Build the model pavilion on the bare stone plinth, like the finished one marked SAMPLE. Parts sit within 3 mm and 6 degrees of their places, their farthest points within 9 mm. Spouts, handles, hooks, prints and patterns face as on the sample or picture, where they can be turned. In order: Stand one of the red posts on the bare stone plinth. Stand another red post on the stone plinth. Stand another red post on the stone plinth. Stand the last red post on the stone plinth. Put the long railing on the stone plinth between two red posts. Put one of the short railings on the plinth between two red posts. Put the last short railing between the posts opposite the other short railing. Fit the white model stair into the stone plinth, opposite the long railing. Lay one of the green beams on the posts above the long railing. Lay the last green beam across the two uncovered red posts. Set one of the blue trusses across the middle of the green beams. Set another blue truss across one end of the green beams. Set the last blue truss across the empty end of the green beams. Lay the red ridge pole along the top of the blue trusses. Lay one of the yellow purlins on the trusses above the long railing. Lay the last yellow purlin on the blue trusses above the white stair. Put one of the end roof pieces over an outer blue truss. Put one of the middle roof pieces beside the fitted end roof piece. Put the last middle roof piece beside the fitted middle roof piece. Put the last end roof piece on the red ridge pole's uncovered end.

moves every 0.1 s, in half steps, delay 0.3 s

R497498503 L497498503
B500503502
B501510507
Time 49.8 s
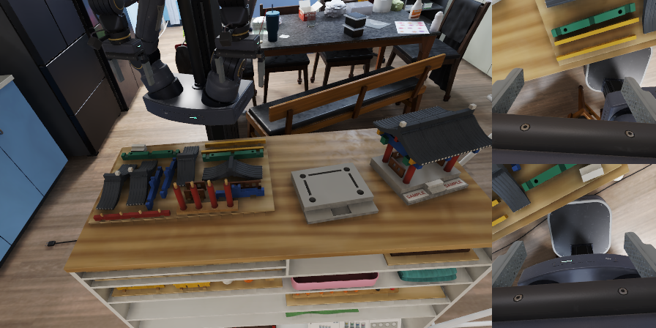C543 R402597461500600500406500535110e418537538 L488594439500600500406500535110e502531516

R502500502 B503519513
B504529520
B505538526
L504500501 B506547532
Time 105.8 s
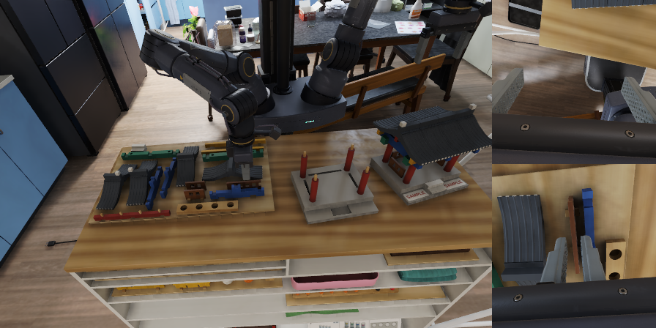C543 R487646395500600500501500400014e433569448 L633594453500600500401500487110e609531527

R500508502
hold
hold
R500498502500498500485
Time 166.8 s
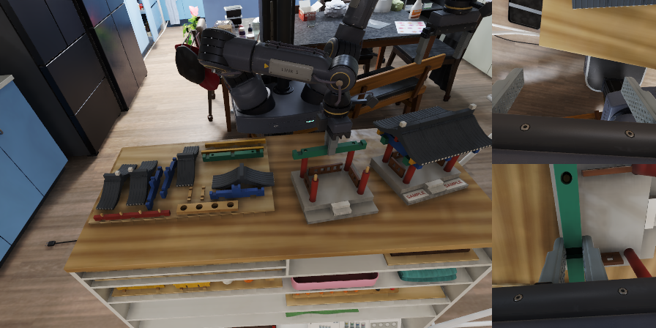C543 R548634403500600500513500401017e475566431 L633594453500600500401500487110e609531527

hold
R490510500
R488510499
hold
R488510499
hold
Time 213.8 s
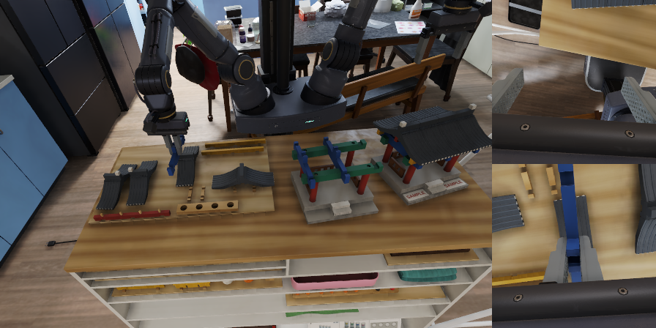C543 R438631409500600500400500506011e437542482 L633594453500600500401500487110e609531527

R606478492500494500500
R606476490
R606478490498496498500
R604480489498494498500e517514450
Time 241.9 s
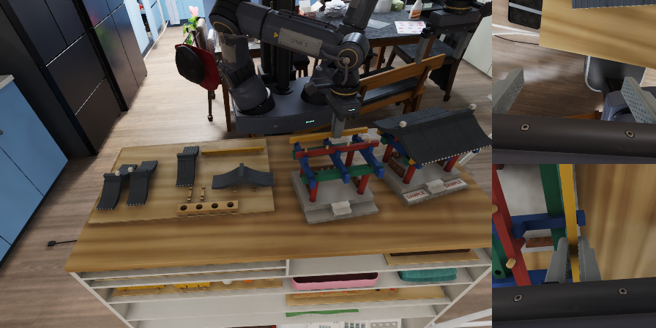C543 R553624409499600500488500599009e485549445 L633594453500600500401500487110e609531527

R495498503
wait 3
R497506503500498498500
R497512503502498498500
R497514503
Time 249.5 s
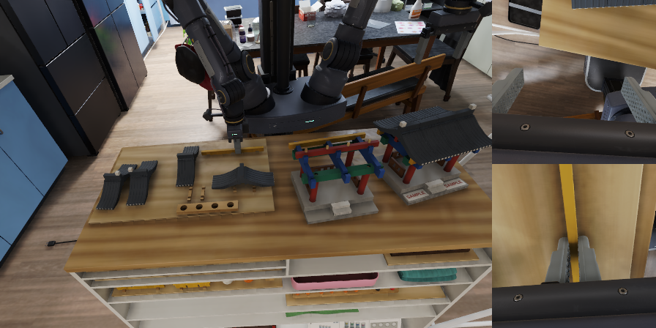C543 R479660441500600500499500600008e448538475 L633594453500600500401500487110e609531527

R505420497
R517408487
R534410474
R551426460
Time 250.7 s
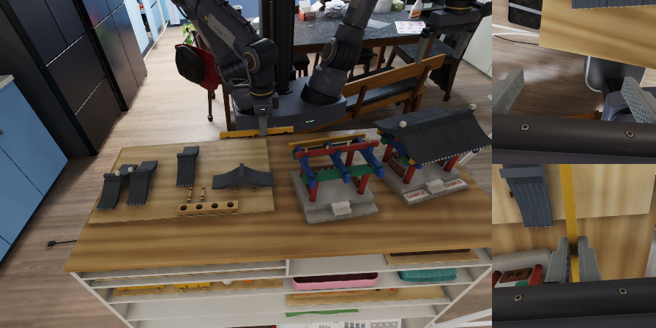C543 R504626420500600501496499600008e454535474 L633594453500600500401500487110e609531527

R576464438498496500500
R574466438500496500500
R574466438500496500500
R574464438498496500500
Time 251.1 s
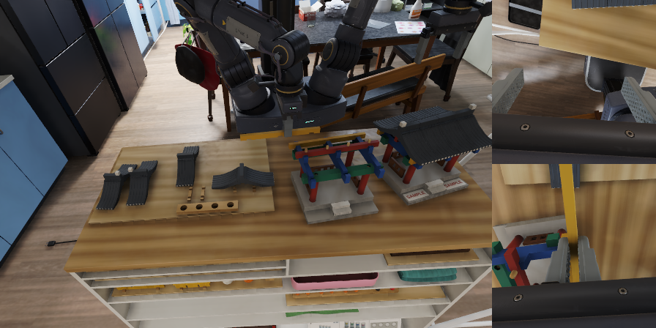C543 R520618406500600500493500600008e462541459 L633594453500600500401500487110e609531527

R574464438498496500500
R577464437498494500500
R575468436
R570488441
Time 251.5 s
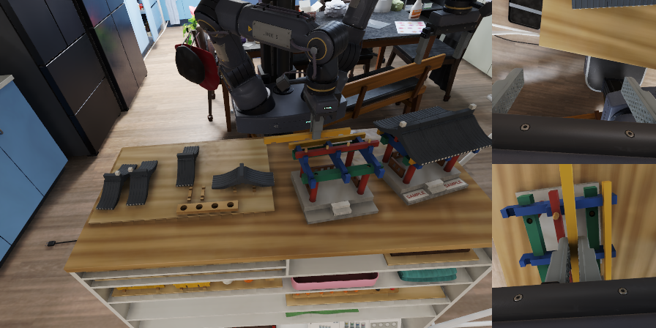C543 R536611393499600500490500599008e476548446 L633594453500600500401500487110e609531527

R562512448
R541546462
R521568480
R504566493e488522481
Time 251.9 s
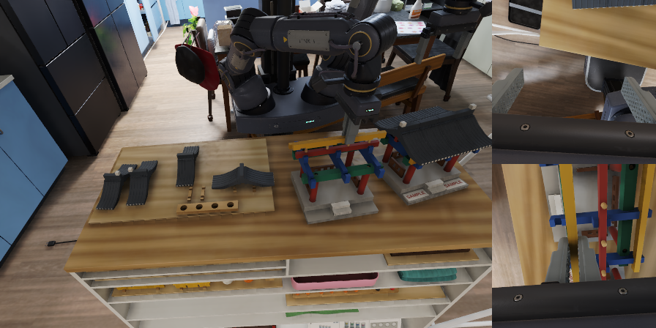C543 R552607380499600500487500599008e498559438 L633594453500600500401500487110e609531528

R498548500500500498500
R498532502
R498520502
hold
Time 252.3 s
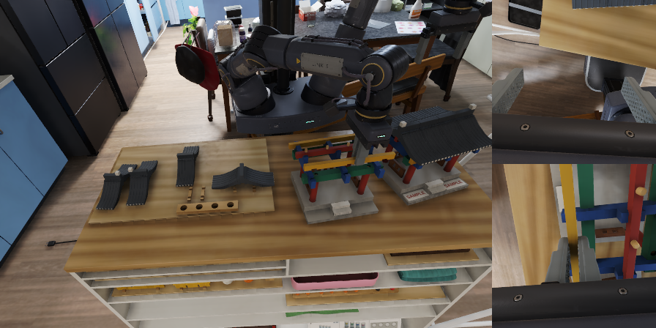C543 R557621375499600500487500599008e504569433 L633594453500600500401500487110e609531528

hold
hold
hold
hold
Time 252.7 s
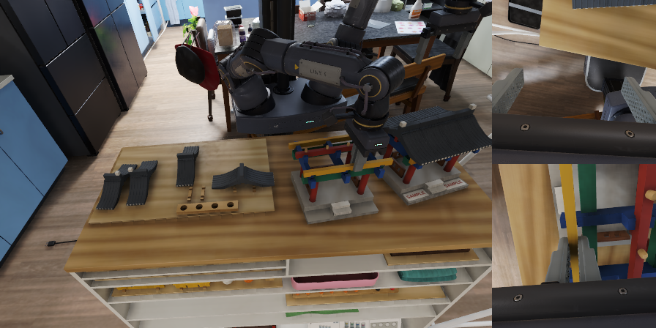C543 R557624375500600500487500599008e503569432 L633594453500600500401500487110e609531528

hold
R495498503
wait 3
R498506502
R498512502502500498500
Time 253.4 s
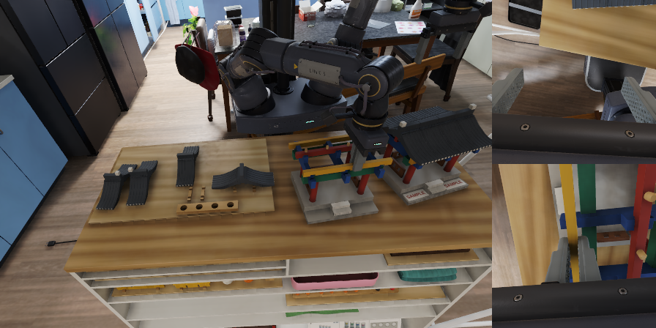C543 R557624375500600500487500599008e503569432 L633594453500600500401500487110e609531528

R498514502
R498512502
R497512503
R498508502
R500508502
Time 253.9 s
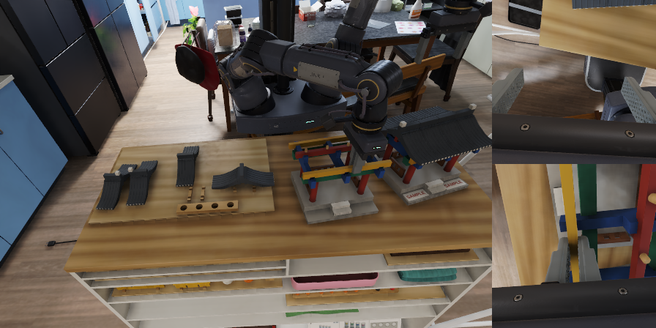C543 R557626375500600501487499599008e502570432 L633594453500600500401500487110e609531528

R498506502
hold
hold
hold
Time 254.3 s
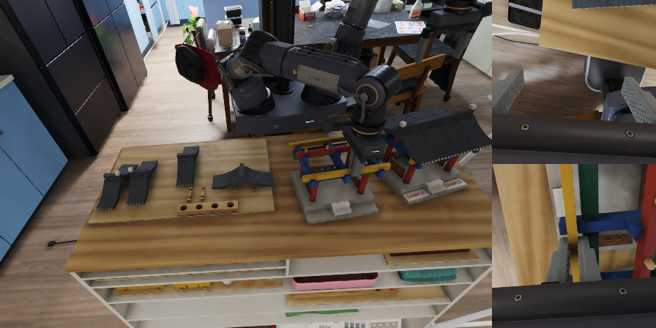C543 R557628375500600501487499599008e502570431 L633594453500600500401500487110e609531528

R498498502498500500510
R498498502498500500509
hold
hold
hold
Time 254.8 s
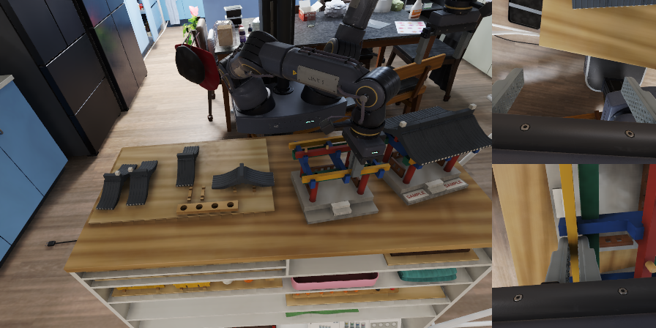C543 R557629375500600501487499599008e502570431 L633594453500600500401500487110e609531528

hold
hold
hold
R497484503
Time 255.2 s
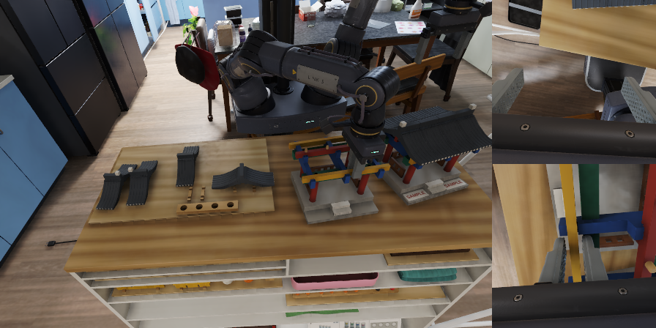C543 R556629375500600500487500599017e501570431 L633594453500600500401500487110e609531528

R497466503
R491440502
R480422506502500500510
R453428510
R425448515
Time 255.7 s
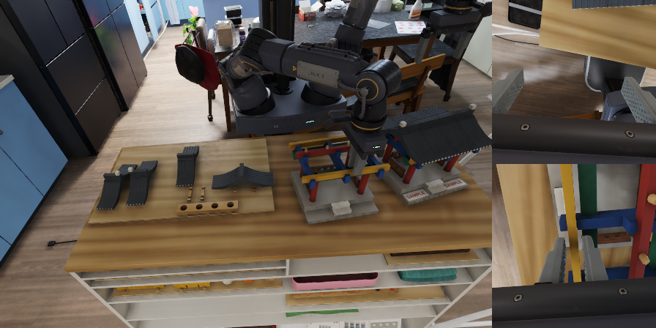C543 R556624375500600500487500599017e502569432 L633594453500600500401500487110e609531528

R404480517
R393502520500502500500e392458518
R389516522e391466522
R392516520500504500500
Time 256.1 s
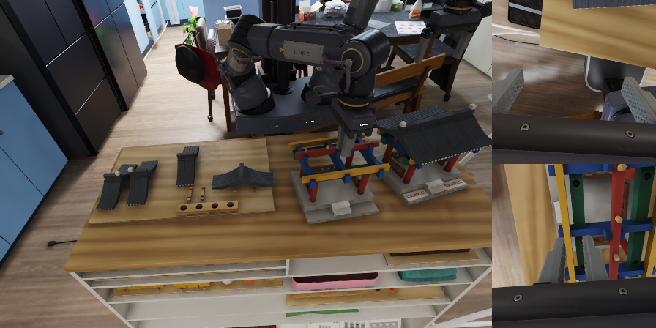C543 R545611377500600501488499599026e496562435 L633594453500600500401500487110e609531528

R392518520500504500500
R393516520500504500500
R393516522500506500500
R393516520500506500500
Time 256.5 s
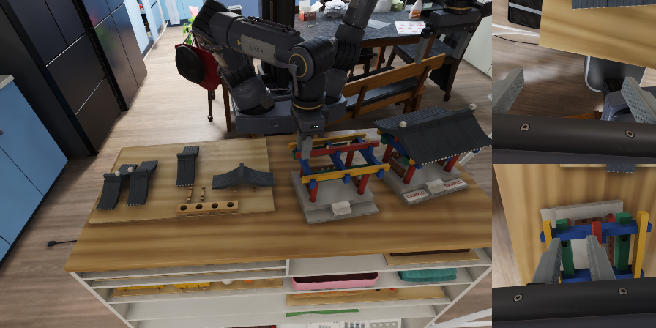C543 R522614381500600501490499599027e474553440 L633594453500600500401500487110e609531527

R392518520500504500500e440488541
R392518520500504500500e444492541
R393516520500504500500e452490541
R391516522500506500500e459490540
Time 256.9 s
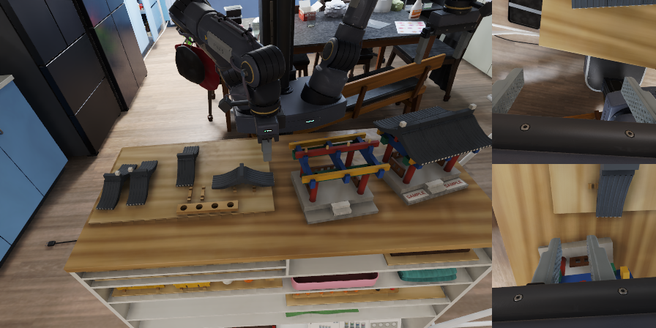C543 R499618385501600500493500600027e459548450 L633594453500600500401500487110e609531527

R393518520
R393518520500504500500
R395516521500506502500
R391516522
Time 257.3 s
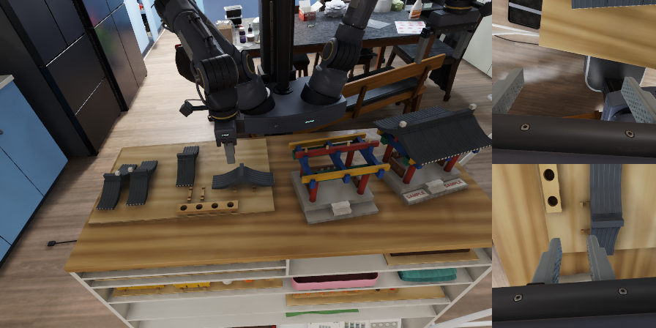C543 R473623390501600500497500600027e446545462 L633594453500600500401500487110e609531527

R395516521500504500500
R392518520500506500500
R394518518e472508517
R393516520500504500500e470512514
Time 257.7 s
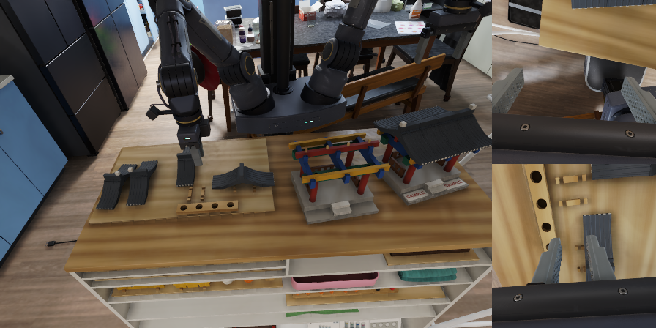C543 R454626394500600500500500600027e443544467 L633594453500600500401500487110e609531527

R395516521500506500500
R395518521500506502500
R395518521500504502500
R392518520500504502500
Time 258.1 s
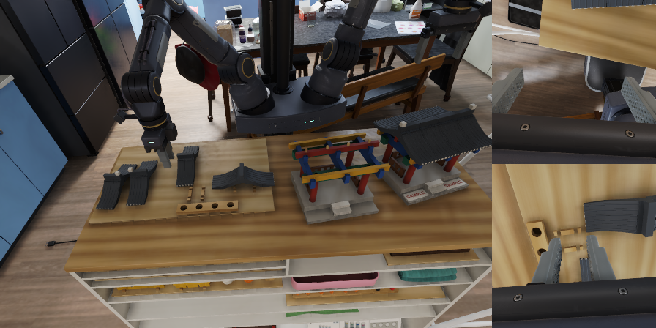C543 R430630398501600500504500600027e437545471 L633594453500600500401500487110e609531527

R393516520500506500500
R395516521500506500500e464532496
R398516519e464536496
R402516520e464538495
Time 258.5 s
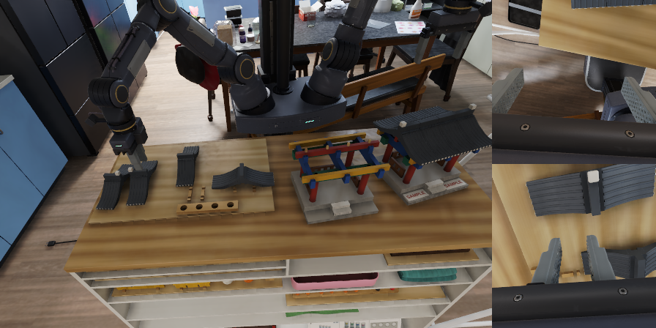C543 R408634402500600500507500600027e432549472 L632594453500600500401500487110e609531527

R425512515
R448508512
R468504507
R480500506
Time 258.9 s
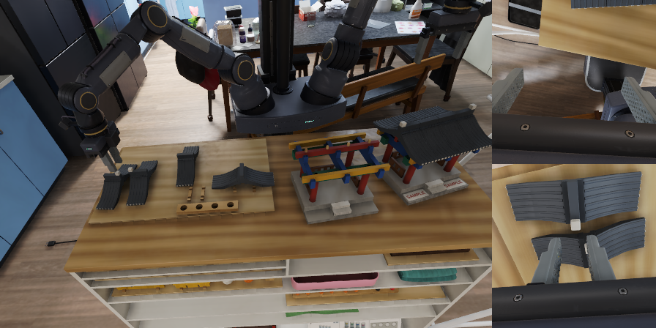C543 R386638406501600500509500600027e424556471 L632594453500600500401500487110e609531527

hold
hold
hold
hold
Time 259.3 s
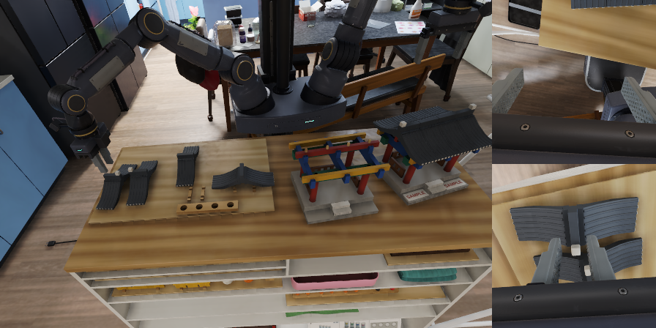C543 R380639407500600500509500600027e421560470 L632594453500600500401500487110e609531527

hold
R503498503
R506498501
hold
R502498502
hold
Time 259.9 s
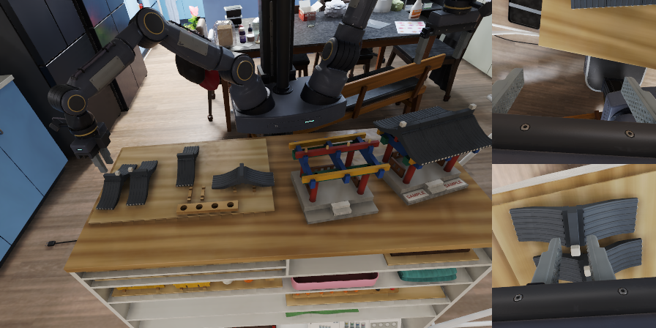C543 R380639407500600500509500600027e421560470 L632594453500600500401500487110e609531527

hold
R502504502
R502514502
R499528504
R499538504
R502536502
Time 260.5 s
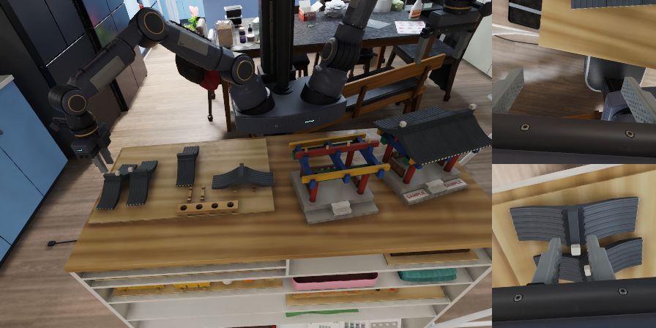C543 R380639407500600500509500600027e421560470 L632594453500600500401500487110e609531527

R502532500
R502520502
R500512502
hold
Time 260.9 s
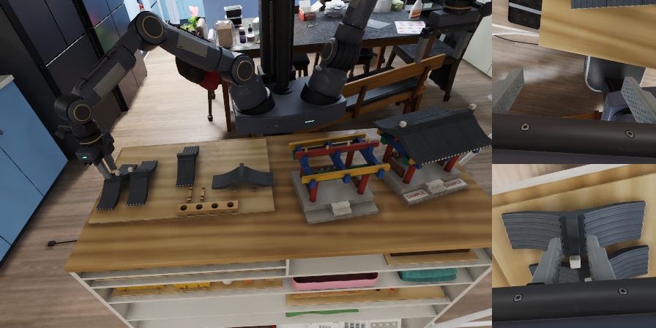C543 R380647407500600500509500600027e420562469 L632594453500600500401500487110e609531527

R502500502
R502498502500500500472
hold
hold
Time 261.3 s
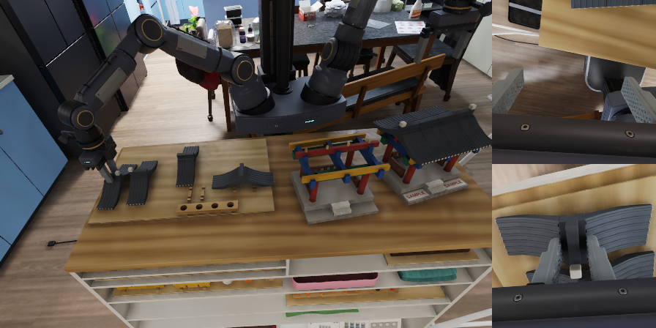C543 R380650407500600500509500600027e419564469 L632594453500600500401500487110e609531527

hold
hold
hold
hold
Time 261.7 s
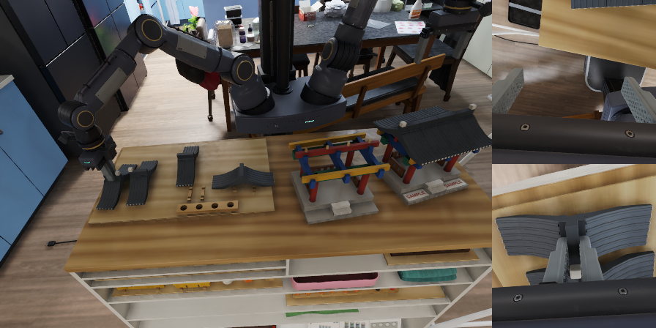C543 R380650407500600500509500600011e419564469 L632594453500600500401500487110e609531527

hold
R502482502
R502464502
R506434501
R514412501
R537404500e526458520
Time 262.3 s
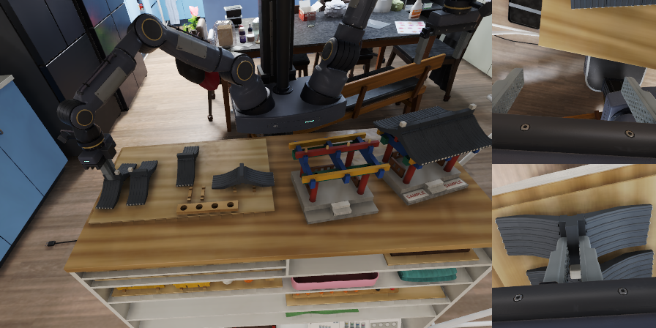C543 R380648407500600500509500600011e420563469 L632594453500600500401500487110e609531527

R562414499e532454523
R586440498e538452522
R601462495500498500500e541454521
R608476494e537460518
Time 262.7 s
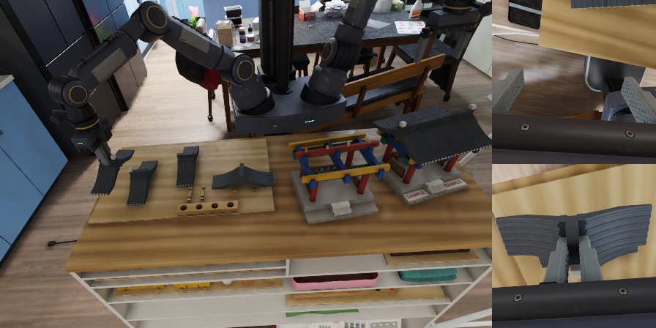C543 R385631406500600500509500600011e424556472 L632594453500600500401500487110e609531527

R611478495500496500500e535466518
R609480496
R609480496500496498500
R611478495500494498500
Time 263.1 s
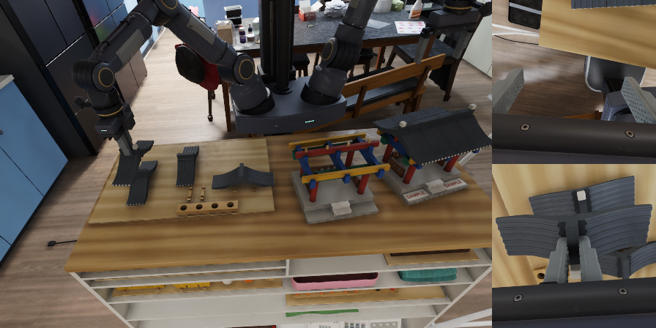C543 R410623405499600500508500600011e434545477 L632594453500600500401500487110e609531527

R611478495
R611480495500496500500
R611480497500496500500
R609480496500494500500
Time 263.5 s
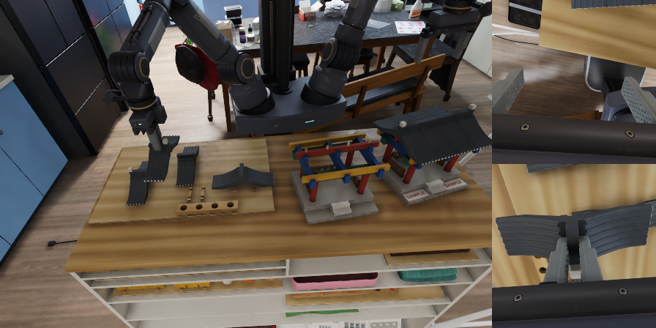C543 R430620403500600500505500600011e439541479 L633594453500600500401500487110e609531527

R609480495
R609480495498496498500e508502479
R609480495500496498500
R607480496500496500500
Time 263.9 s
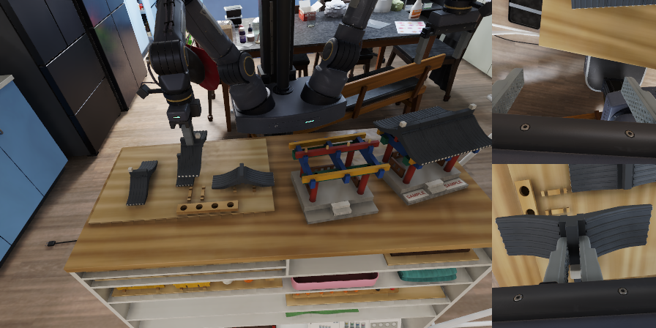C543 R454616402499600500501500600011e444539478 L633594453500600500401500487110e609531527

R609480495500494500500
R611480495
R608480494498496500500
R609480495498496500500
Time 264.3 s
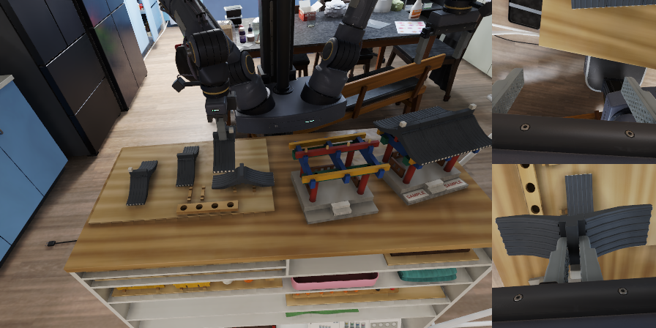C543 R478612400499600500498500600011e447539472 L633594453500600500401500487110e609531527

R609480495500494498500e540516447
R609480495e545520444
R609480495500496500500e554518448
R609480496498496500500e565518452
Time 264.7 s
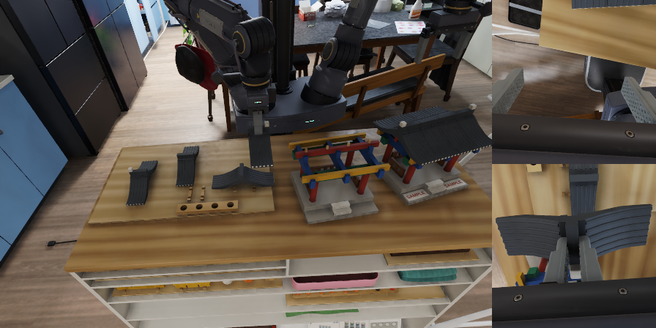C543 R501608399499600500495500600011e454541463 L633594453500600500401500487110e609531527

R611480497498494500500e573520454
R607480496
R609480495500496498500
R608482494500496498500
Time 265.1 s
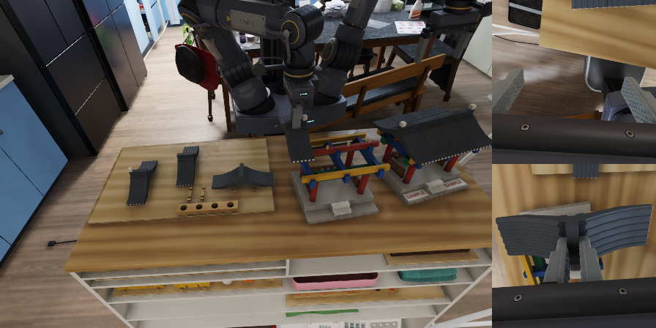C543 R525604397499600500492500600011e465545452 L633594453500600500401500487110e609531527

R609482495500494500500
R607488496
R603498495
R580520497
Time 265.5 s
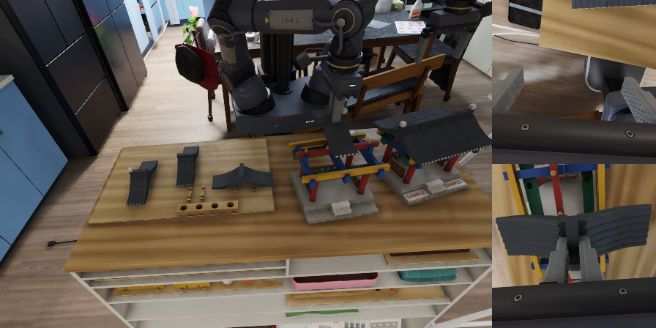C543 R548600396500600501489499599011e484550444 L633594453500600500401500487110e609531528

R554538497e548538488
R527540500
R508534500
R498522502
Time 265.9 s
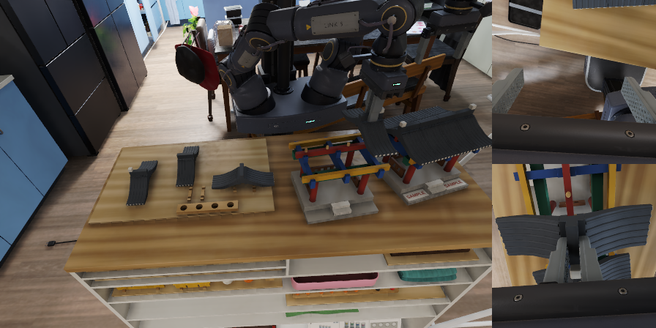C543 R568602394499600500487499599011e506558441 L633594453500600500401500487110e609531528

R498514502
R498504502
hold
hold
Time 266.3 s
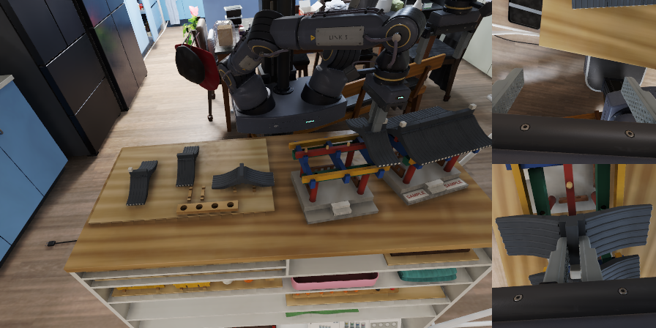C543 R571609394499600500487500599011e507561439 L633594453500600500401500487110e609531528

hold
hold
hold
R493500503
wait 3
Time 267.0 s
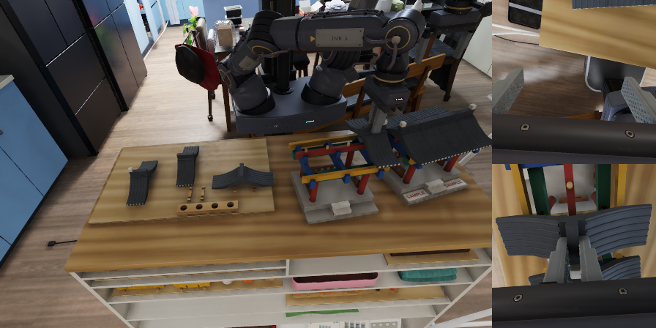C543 R571610394499600500487500599011e507561439 L633594453500600500401500487110e609531528

R498502502
R498508502
R498512502
R498510502
R497508503
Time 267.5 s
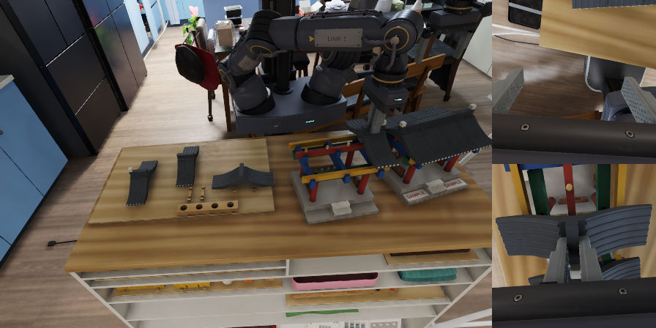C543 R570610394499600500487500599011e506561439 L633594453500600500401500487110e609531528

R497506503
R498506502
R498506502
R497508503
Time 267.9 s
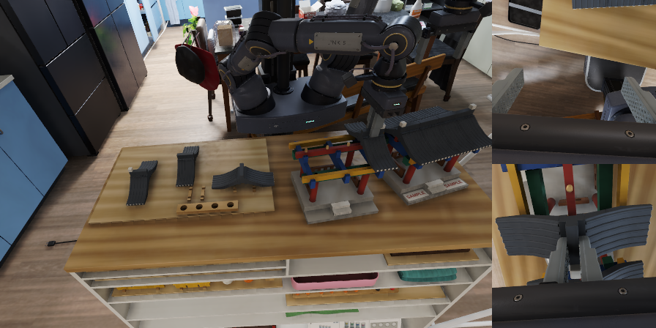C543 R570613394499600500488500599011e506561438 L633594453500600500401500487110e609531528

R497506503
hold
hold
R498500502
